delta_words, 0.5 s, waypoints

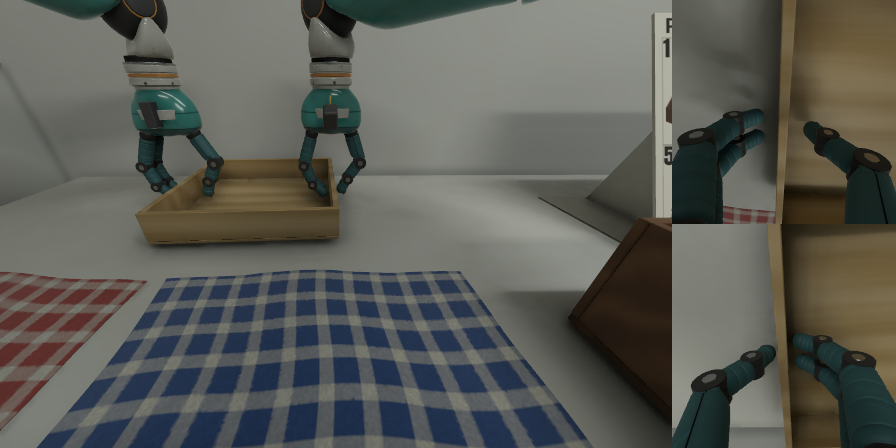R -7 150 395, 0 100 0, -100 0 -5, 17, tips 0 -17 146, 12 17 147, -12 19 146. L -247 151 383, 0 100 0, 100 0 5, 39, tips 0 28 146, 12 -28 147, -12 -27 147. Base. Head 0 30. Camera 988, 0 50 87, 100 0 0

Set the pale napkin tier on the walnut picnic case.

R right 0 close 13t500505500i500491500m500493501 L right 0 close 19t500490500i500511500m500509500 B500500500
